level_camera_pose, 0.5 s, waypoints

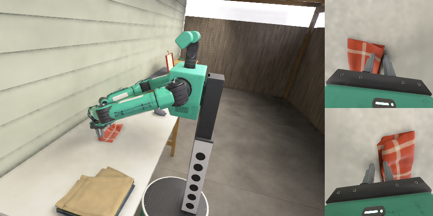R -375 819 1416, 19 98 -2, 97 -19 -14, 24. L -391 820 1243, 19 98 -3, -97 19 16, 24. Base. Camera 845, 4 40 92, 100 -10 0
R406705604519598498597481486024 L402705561519598497403519516024 B500500500

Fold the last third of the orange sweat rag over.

R402705604503600500599497485024 L398705561503600500401503516024
